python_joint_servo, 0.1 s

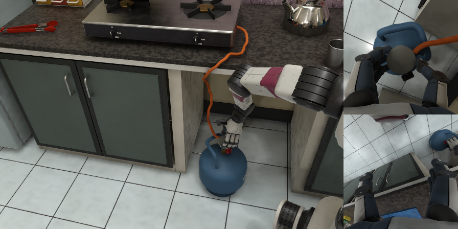R joints 170 6 82 108 -49 -75 4, 455 68 933, 0 0 -100, 0 100 0, 126, tips 0 -75 145, 23 74 147, 0 74 147, -23 74 147. L joints 82 54 72 51 -96 -44 -127, 474 617 343, -20 26 -94, 74 67 2, 57, tips 0 38 145, 23 -28 147, 0 -36 147, -23 -28 145. Torso joints 20. Camera -555 130 1527, 59 46 -66, 58 -81 -6
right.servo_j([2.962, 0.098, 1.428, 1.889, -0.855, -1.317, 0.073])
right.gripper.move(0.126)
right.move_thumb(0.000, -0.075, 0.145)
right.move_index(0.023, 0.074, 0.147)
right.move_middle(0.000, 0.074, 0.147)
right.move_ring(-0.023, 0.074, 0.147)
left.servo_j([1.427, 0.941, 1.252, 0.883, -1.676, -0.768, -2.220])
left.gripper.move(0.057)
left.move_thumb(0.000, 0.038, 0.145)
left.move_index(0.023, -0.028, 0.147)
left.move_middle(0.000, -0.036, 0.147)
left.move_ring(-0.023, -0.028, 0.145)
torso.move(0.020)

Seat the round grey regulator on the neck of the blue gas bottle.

right.servo_j([2.961, 0.092, 1.428, 1.882, -0.854, -1.320, 0.071])
left.servo_j([1.410, 0.895, 1.250, 0.822, -1.663, -0.768, -2.238])
left.gripper.move(0.042)
left.move_thumb(0.000, 0.008, 0.136)
left.move_index(0.023, -0.011, 0.142)
left.move_middle(0.000, -0.020, 0.143)
left.move_ring(-0.023, -0.013, 0.143)
